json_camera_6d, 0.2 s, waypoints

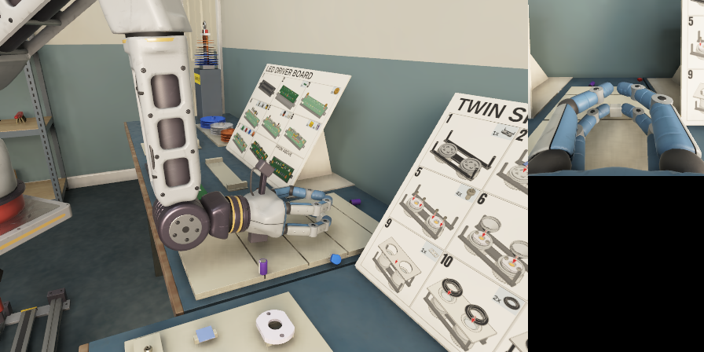R 103 57 625, 91 -2 42, 40 32 -86, 4, tips 18 -11 145, 18 9 144, -18 15 146, -18 -17 146. Base. Camera 339, 0 -93 -37
{"arm": {"position": [0.103, 0.057, 0.625], "rotation": [0.114, -0.947, -0.300, 0.402, 0.320, -0.858], "gripper": 0.004, "thumb": [0.018, -0.011, 0.145], "index": [0.018, 0.009, 0.144], "middle": [-0.018, 0.015, 0.146], "ring": [-0.018, -0.017, 0.146]}, "base": [0.000, 0.000, 0.000]}

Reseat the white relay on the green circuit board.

{"arm": {"position": [0.103, 0.058, 0.625], "rotation": [0.113, -0.947, -0.300, 0.401, 0.320, -0.858], "gripper": 0.000, "thumb": [0.018, -0.006, 0.143], "index": [0.018, 0.004, 0.142], "middle": [-0.018, 0.002, 0.141], "ring": [-0.018, -0.004, 0.141]}, "base": [0.000, 0.000, 0.000]}
